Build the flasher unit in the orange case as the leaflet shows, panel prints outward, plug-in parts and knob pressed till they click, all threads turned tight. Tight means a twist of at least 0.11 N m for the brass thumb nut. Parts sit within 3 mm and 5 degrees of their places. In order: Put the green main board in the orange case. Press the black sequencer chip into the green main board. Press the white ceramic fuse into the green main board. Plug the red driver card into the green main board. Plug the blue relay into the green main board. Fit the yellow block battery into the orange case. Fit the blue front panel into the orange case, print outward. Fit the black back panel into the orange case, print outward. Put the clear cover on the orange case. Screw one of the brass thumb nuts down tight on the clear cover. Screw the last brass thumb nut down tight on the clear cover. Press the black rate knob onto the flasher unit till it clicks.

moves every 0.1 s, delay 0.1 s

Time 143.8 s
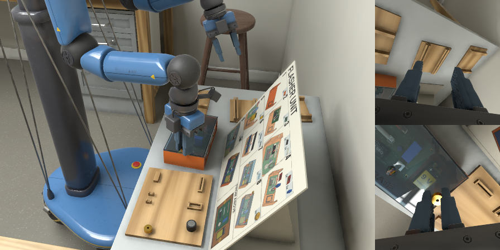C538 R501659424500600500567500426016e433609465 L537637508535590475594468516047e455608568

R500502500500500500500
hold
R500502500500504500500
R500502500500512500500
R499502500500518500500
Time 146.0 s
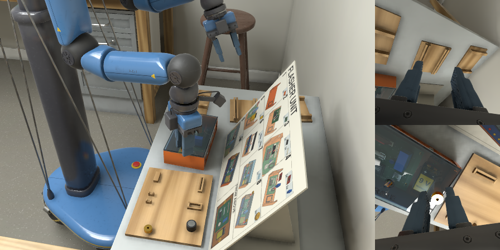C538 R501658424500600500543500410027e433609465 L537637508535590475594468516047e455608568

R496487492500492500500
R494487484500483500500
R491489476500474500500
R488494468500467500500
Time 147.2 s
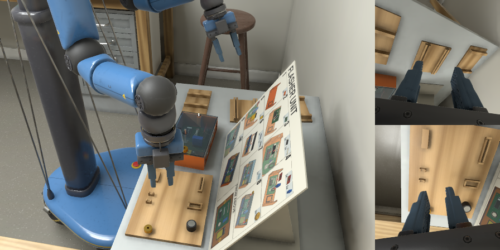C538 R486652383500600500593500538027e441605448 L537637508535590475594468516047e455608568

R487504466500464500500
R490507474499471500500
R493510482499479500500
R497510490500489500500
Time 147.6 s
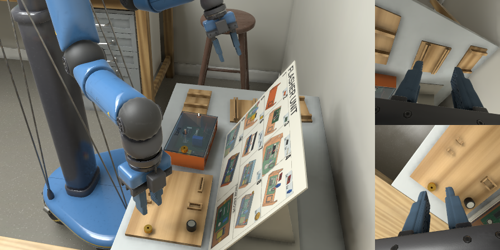C538 R481655371500600500567500574027e442603440 L537637508535590475594468516047e455608568

R499508497500496500500
hold
R500501500
R500500500
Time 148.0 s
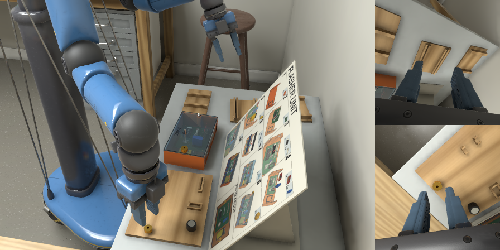C538 R481658370500600500564500577027e442602439 L537637508535590475594468516047e455608568

hold
R500501501
R500504500
R500508500
R500515500
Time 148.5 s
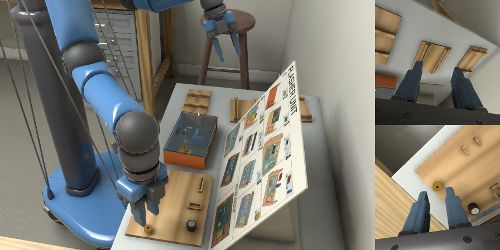C538 R481660370500600500564500577027e442602439 L537637508535590475594468516047e455608568

R500520501
R500519501
R500515500
R500510500
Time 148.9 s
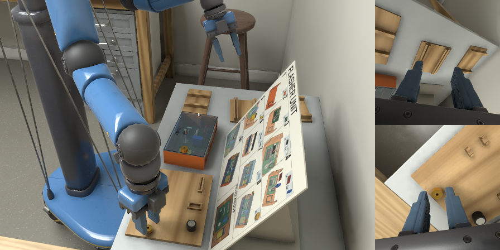C538 R481667370500600500564500577027e442602439 L537637508535590475594468516047e455608568

R500505500
hold
R500500500
hold
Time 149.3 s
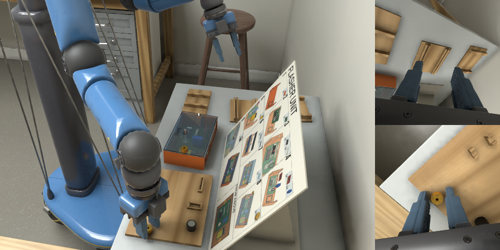C538 R481669370500600500564500577027e442602439 L537637508535590475594468516047e455608568

hold
R500500500500500500473
hold
R500499500
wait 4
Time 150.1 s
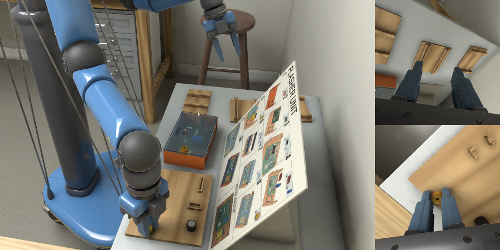C538 R481669370500600500564500577017e442602439 L537637508535590475594468516047e455608568

R500497500
R500493500
R500485500
R500478501500499500500
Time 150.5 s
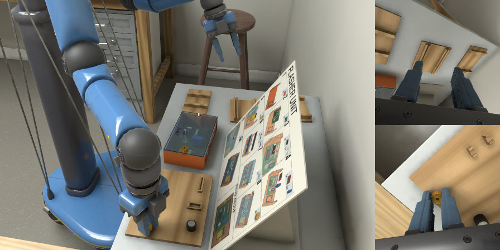C538 R481664370500600500564500577017e442602439 L537637508535590475594468516047e455608568

R500471504500496500500
R502469508500492500500
R505474516500483501500
R508482524500474501500
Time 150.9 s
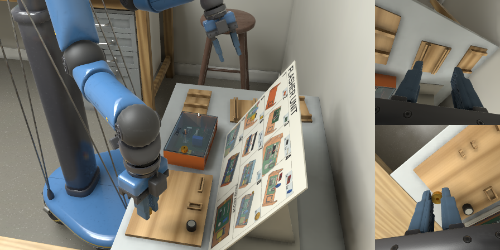C538 R483652375500600499548501588017e442603442 L537637508535590475594468516047e455608568

R510491532500466500500
R512498537501460500500
R512500539501458500500
R512500539500458500500
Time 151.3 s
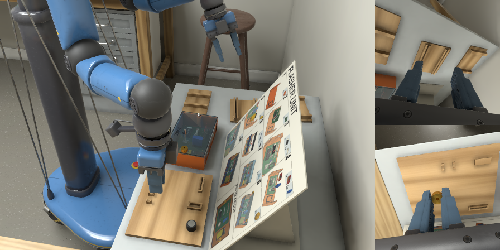C538 R487651389500600500497500600017e439606452 L537637508535590475594468516047e455608568

R513500539500458500500
R513500538501458500500
R512500538501458500500
R512500539500457500500
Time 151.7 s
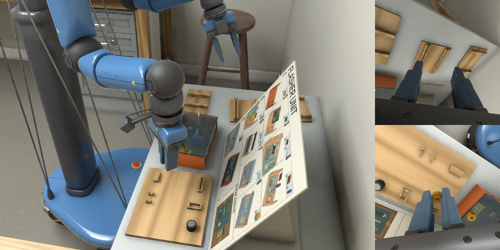C538 R493651406500600500437500578017e436608460 L537637508535590475594468516047e455608568

R513500539500457500500
R513500539501458500500
R512500539501458500500
R512500538501458500500
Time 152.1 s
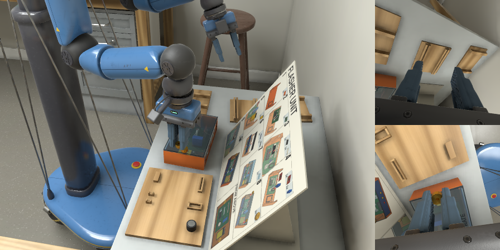C538 R499651426499600499401499515017e432609465 L537637508535590475594468516047e455608568

R513500538501458500500
R513500539501458500500
R512500539500457500500
R512500538500458500500
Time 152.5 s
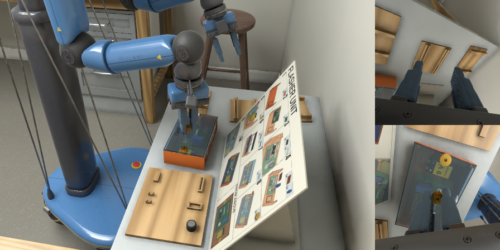C538 R504651441499600499409499459017e431609468 L537637508535590475594468516047e455608568

R512500538501458500500
R512500538501459500500
R511501533501464500500
R509502527501471500500
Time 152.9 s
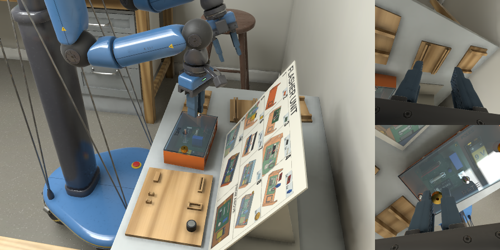C538 R509652457499600499449499414017e432609469 L537637508535590475594468516047e455608568

R506502518501480500500
R504502510501489500500
R502501504500495500500
hold
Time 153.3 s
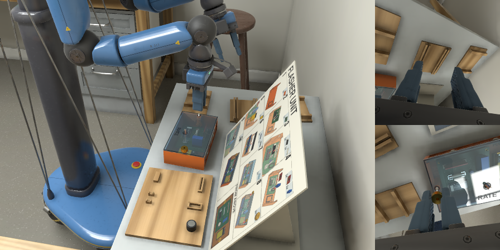C538 R511653463499600499469499405017e433609469 L537637508535590475594468516047e455608568

hold
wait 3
R499500499
hold
hold
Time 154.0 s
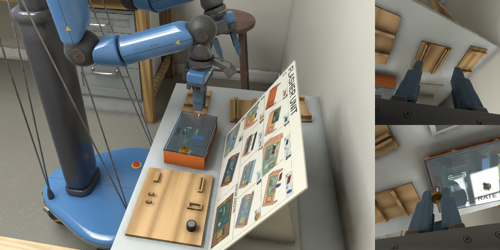C538 R511653463499600499469499405017e433609469 L537637508535590475594468516047e455608568

hold
R500502500
R500505500501500499500
R500508500
R500509501
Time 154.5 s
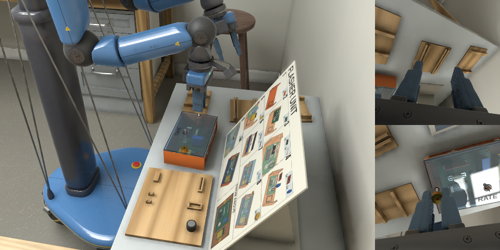C538 R511655462500600500468500405017e432609469 L537637508535590475594468516047e455608568

R499507501
R500504500500504500500
R500503500500525500500
R500503500500547500500
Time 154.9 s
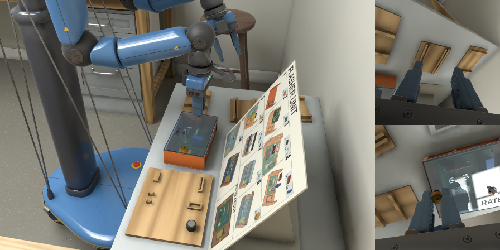C538 R511657463500600500453500412017e432609469 L537637508535590475594468516047e455608568

R500503500500557500500
R500502500500558500500
R499501500500558500500
R499501500500558500500
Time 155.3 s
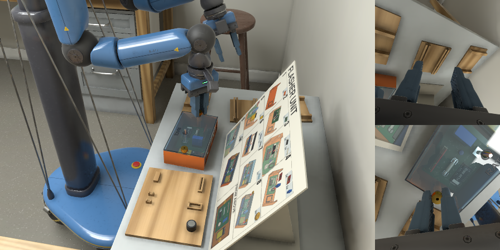C538 R511658463500600500402500479016e432609469 L537637508535590475594468516047e455608568

R500501500500558500500
R500501500500558500500
R500502500500558500500
R500502500500558500500
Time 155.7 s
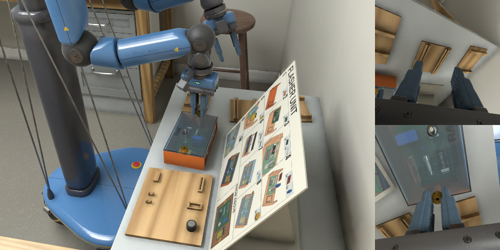C538 R511658463500600500416500554016e432609469 L537637508535590475594468516047e455608568

R500502500500559500500
R500502500500559500500
R500502500500558500500
R500502500500558500500
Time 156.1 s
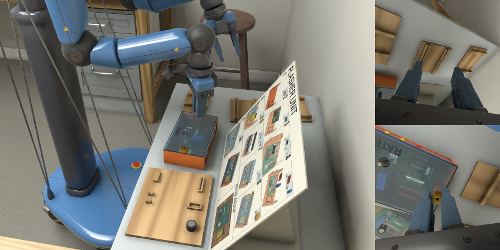C538 R511658463500600500501500600016e432609469 L537637508535590475594468516047e455608568

R500502500500558500500
R500502500500558500500
R500502500500559500500
R500502500500559500500
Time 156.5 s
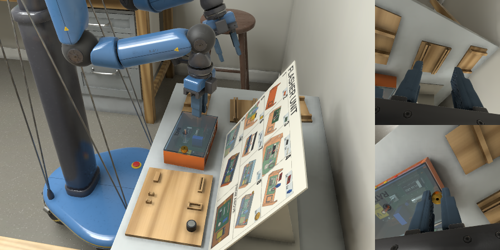C538 R511658463500600500578500562016e432609469 L537637508535590475594468516047e455608568

R500502500500558500500
R500502500500558500500
R500502500500558500500
R499502500500558500500
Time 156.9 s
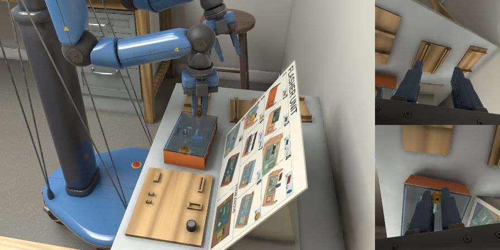C538 R511658463500600500599500489016e432609469 L537637508535590475594468516047e455608568

R499502500500559500500
R499502500500559500500
R499502500500558500500
R499502500500554500500
